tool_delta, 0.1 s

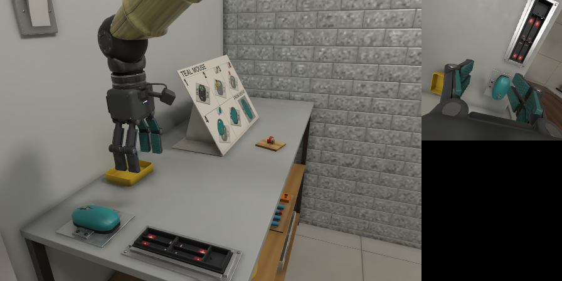R -154 267 571, 2 100 0, -33 1 -94, 80. Camera 1178, -1 38 92, 100 2 0

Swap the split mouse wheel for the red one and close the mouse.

R460536507499499503500
